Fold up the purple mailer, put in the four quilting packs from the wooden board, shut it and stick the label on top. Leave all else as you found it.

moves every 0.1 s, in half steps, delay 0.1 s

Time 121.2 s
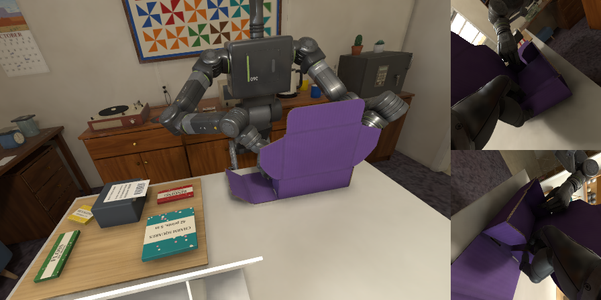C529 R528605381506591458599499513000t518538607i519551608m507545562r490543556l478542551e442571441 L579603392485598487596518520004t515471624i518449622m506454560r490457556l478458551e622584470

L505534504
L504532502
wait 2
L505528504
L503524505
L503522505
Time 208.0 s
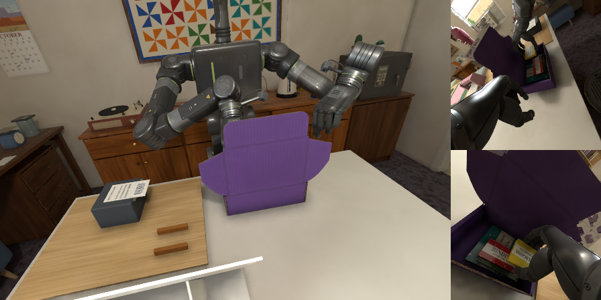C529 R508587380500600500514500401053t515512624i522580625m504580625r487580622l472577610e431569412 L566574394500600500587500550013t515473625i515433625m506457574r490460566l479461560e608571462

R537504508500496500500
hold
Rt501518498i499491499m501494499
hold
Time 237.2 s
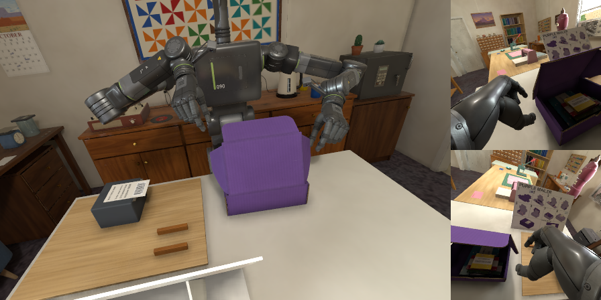C529 R480553385532594491484496401028t515517624i515576626m507544575r490540566l478539559e398542414 L558580386450582473498530596024t515481624i515426626m507457574r490460566l478461559e627552487

R584472468507478526500e582422458 L507496461494536483500
R594490469503478524500e597450463 L505498462494536483500
R599500471501480521500e605466469 L504494460492536484500
R597508474499484517500 L501496460493536485500
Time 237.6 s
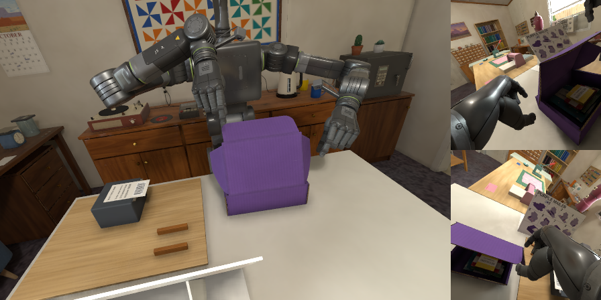C529 R499548378512599500502500400028t515517624i515576626m507544575r490540566l478539559e420526404 L560580377455588484529532590024t515481624i515426626m507457574r490460566l478461559e624551475

R587510478498486515500 L501496460492536486500
R575508481497488514500 L497498460491538485500
R551506488498492508500 L495498461491538485500
R523502495 L493496462492538486500
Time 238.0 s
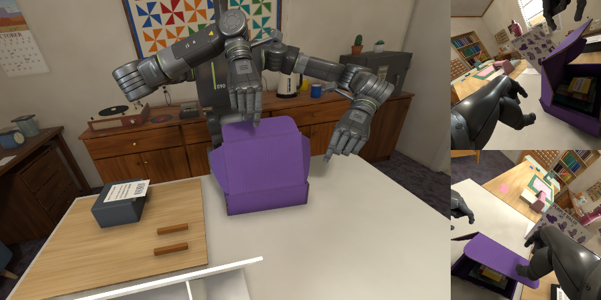C529 R515549373500600501512501401028t515517624i515576626m507544575r490540566l478539559e437524401 L561580369460591490554532578024t515481624i515426626m507457574r490460566l478461559e618553462

L492498463492536486500
L489498462490536487500
R497498502 L483502464491538489500
L479504466491538489500
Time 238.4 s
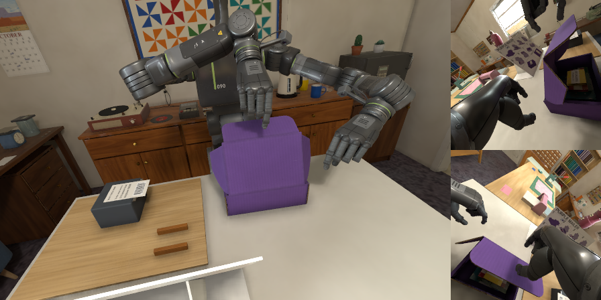C529 R517550372500600500513500401028t515517624i515576626m507544575r490540566l478539559e437524401 L560581362466594493572531562024t515481624i515426626m507457574r490460566l478461559e611554453

L471508468492538491500
L460512473491538494500
L439518481491538501500
L417524490492534507500
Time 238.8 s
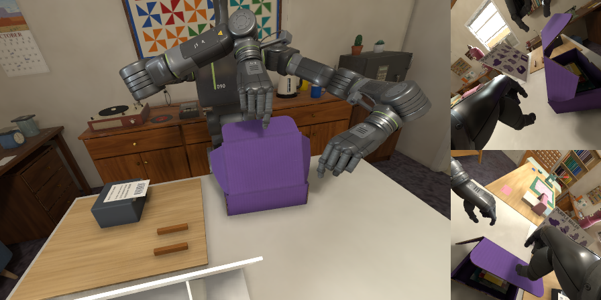C529 R517550372500600500513500401028t515517624i515576626m507544575r490540566l478539559e438524401 L555583355469595497588530538024t515481624i515426626m507457574r490460566l478461559e597551439

L401532499495530508500
L397536504496524509500
L408538506497516507500e444516478
L424538506498508504500e461516489
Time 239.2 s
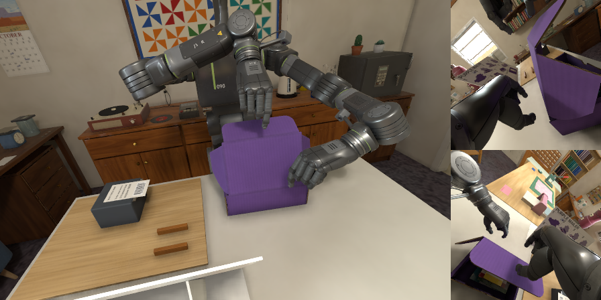C529 R517550372500600500513500401028t515517624i515576626m507544575r490540566l478539559e438524401 L534590354463593501592537516024t515481624i515426626m507457574r490460566l478461559e579554430

L448528506
L475512506500500500500
hold
L499496503
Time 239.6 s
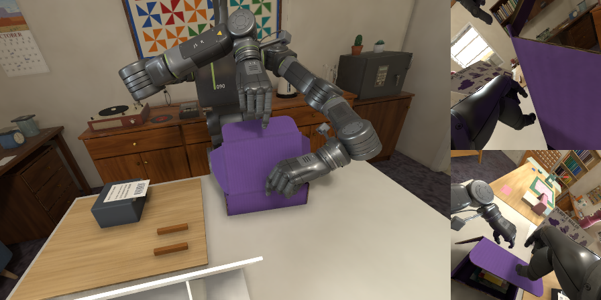C529 R517550372500600500513500401028t515517624i515576626m507544575r490540566l478539559e438524401 L525595355462593501592537513024t515481624i515426626m507457574r490460566l478461559e577556430

hold
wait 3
R497498502
hold
hold
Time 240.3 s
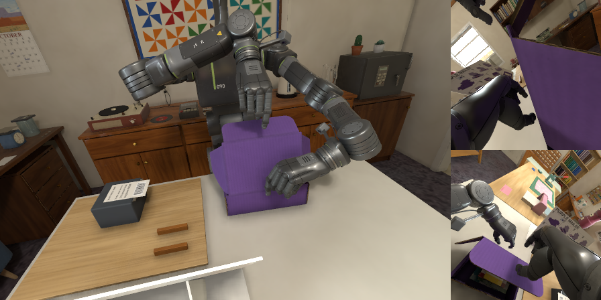C529 R517550372500600500513500401028t515517624i515576626m507544575r490540566l478539559e437524401 L525595355462593501592537513024t515481624i515426626m507457574r490460566l478461559e577556430

hold
R464492503500506493500t500505500i500494500 L526480501
R428486504499512487500 L556464499500498500500
R397482504500516481500t500505500i500495500 L582456500502490496500
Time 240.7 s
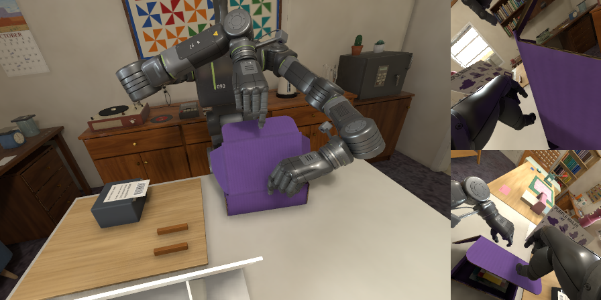C529 R510549372504600500509500400022t515521624i515572626m507544575r490540566l478539559e430525402 L530592354462592501592538514024t515481624i515426626m507457574r490460566l478461559e579554430

R388480504501518478500t500502500i500496499e390516522 L594460504505480492500
R385486504499522475500t501510498i502488497m500500498r500500498l501500499e384518533 L602460506506472491500
R394494506496524474500t500501500i500498500m499500500r500499500l501500500e385522541 L602464511506468491500t500496500i500503500
R409506508493526474500t500507499i500494499m500500499r500500499l500500499e399532545 L586470516508464493500i500504499
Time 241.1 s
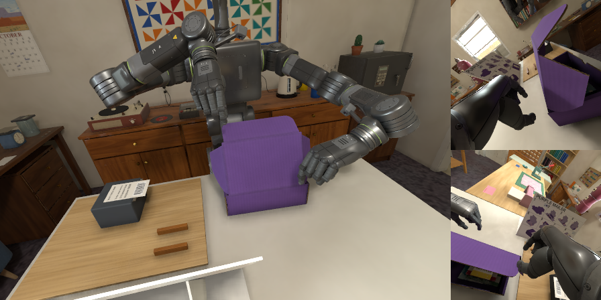C529 R491546373519598498496498400011t516527623i516563624m507544573r490540565l479539559e413528406 L547585354466594499590532528024t515480624i515426626m507457574r490460566l478461559e589552434

R425514508491526473500t499497501i499506501m500500501r500500501l500500501 L571476520508462498500t501486497i502514497m500500498r500500499l501500499
R441524507491528473500 L552482525508462502500t500498500i500502500m499500500r500500501l501500500e566502556
R453530507489526474500 L540482527508464505500t501490498i501510498m500500499r500500499l500500499e560500557
R462536507487526475500 L529486529507464508500t500505501i499496501m500500501r500500501l500500501e555502560
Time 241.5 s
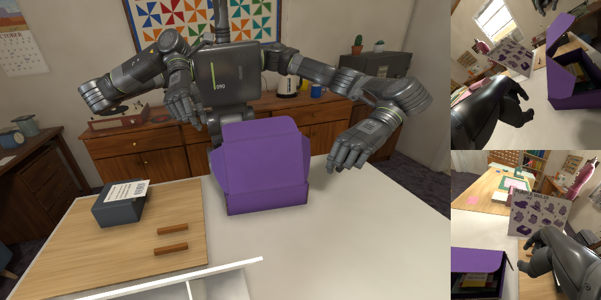C529 R478550374536592486477495403015t515525624i515568625m506544574r490540566l479539559e394535415 L561581358468595496580529552012t515472623i516434625m506457573r490460566l479461559e604552445

R467538508486526473500 L523488530506464510500i499496501
R476538510484528474500 L517488532507462512500t499506501
R481536511484526474500 L513488534507464512500
R489534513484524474500 L509488534507464512500
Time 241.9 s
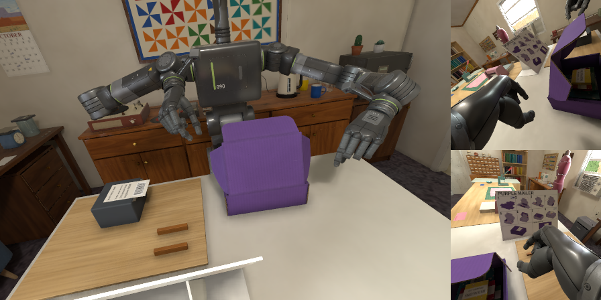C529 R472557374548582469458491410017t515525624i515569625m506544574r490540566l479539560e385542423 L565578364464593492562531573016t515475624i515431625m506457574r490460566l479461560e615552457

R497534514482524474500 L506490534506464513500
R509530515480524475500 L505490535506464513500
R520528518480522475500 L503492536506464513500
R531524521478520476500 L500490535507464515500
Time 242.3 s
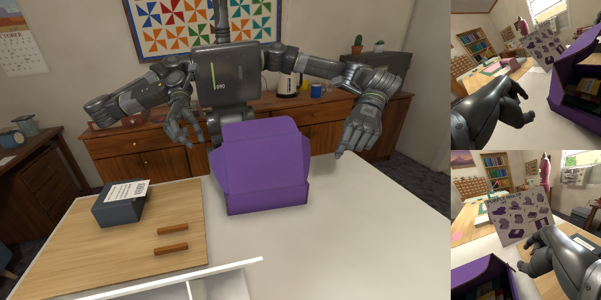C529 R473564377556566449440489421017t515525624i515569625m506544574r490540566l479539560e386553426 L567576371458590485535531588017t515476624i515431625m506457574r490460566l479461560e623550472

R534522522478520476500 L498492536507464515500
R523512514485514483500 L497492534505464516500
R509504506 L496492533505464516500
L494490532505466516500
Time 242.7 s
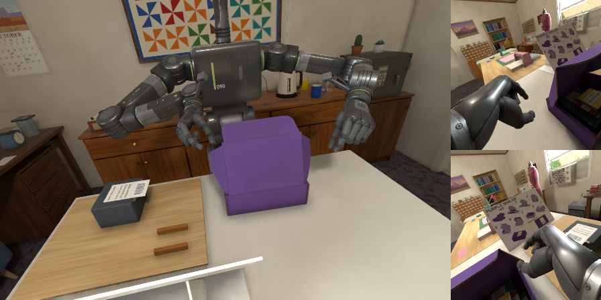C529 R478567379557553437431489428017t515525624i515569625m506544574r490540566l479539560e392562425 L567575377454586477509530595017t515476624i515431625m506457574r490460566l479461560e627547481

L492490533505466516500
L493490530503464517500
L492490528503464517500e505500523
L490492527503464517500
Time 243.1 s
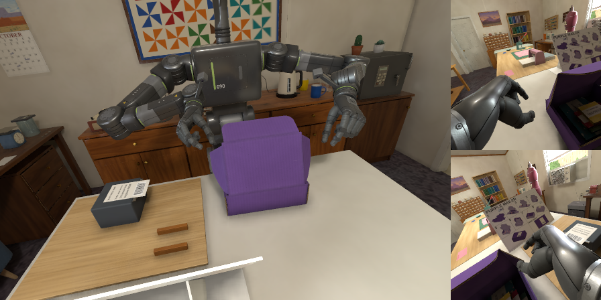C529 R478567379557553437432489428017t515525624i515569625m506544574r490540566l479539560e392562425 L565573383452581467482527594017t515476624i515431625m506457574r490460566l479461560e629547487

L489490525501464518500
L487492522500466519500
L485490518500466519500
L483490515498466520500
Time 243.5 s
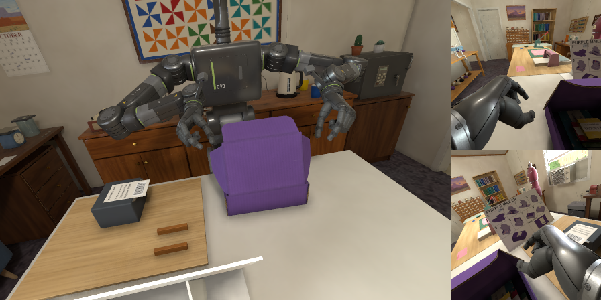C529 R478567379557553437432489428017t515525624i515569625m506544574r490540566l479539560e392562425 L563572387451575456457523587017t515476624i515431625m506457574r490460566l479461560e629550489

L479490512496466521500
L477490509494468520500
L474488504491468520500
L473490502491468520500
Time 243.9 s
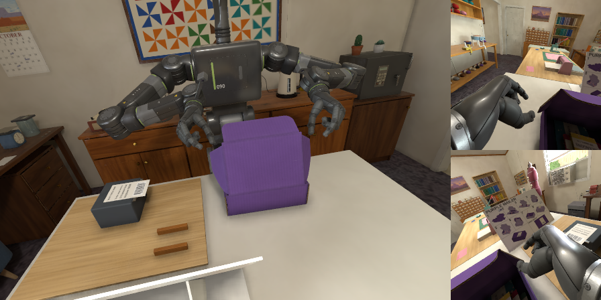C529 R478567379557553437432489428017t515525624i515569625m506544574r490540566l479539560e392562425 L560569389452567443437519575017t515476624i515431625m506457574r490460566l479461560e627555486

L472490500489470521500
L471488501489470521500e460552454
L473490502491470520500e458548453
L482492501494480513500
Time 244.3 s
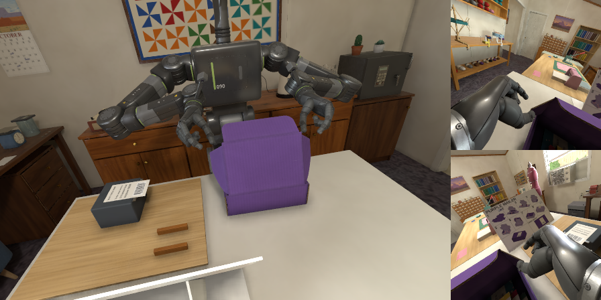C529 R478567379557553437432489428017t515525624i515569625m506544574r490540566l479539560e392562424 L555567388457556429420514559017t515476624i515431625m506457574r490460566l479461560e620566478

hold
hold
hold
hold
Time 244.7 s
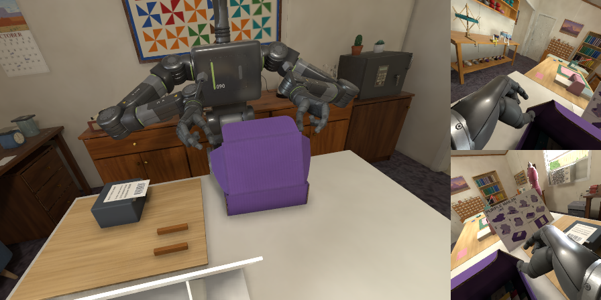C529 R478567379557553437432489428017t515525624i515569625m506544574r490540566l479539560e392562425 L553566388460553425416511553017t515476624i515431625m506457574r490460566l479461560e616570474

hold
L499500498
hold
hold
hold
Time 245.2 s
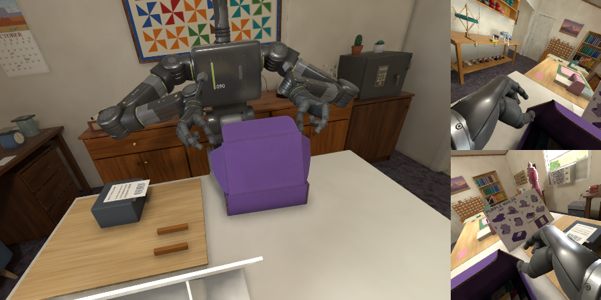C529 R478567379557553437432489428017t515525624i515569625m506544574r490540566l479539560e392562425 L553567388460553425416511553017t515476624i515431625m506457574r490460566l479461560e616570474

R511508487e508498493 L493508485
R522518475 L486518469
R527524467502498499500 L482522459503500501500
R525522468 L484522463
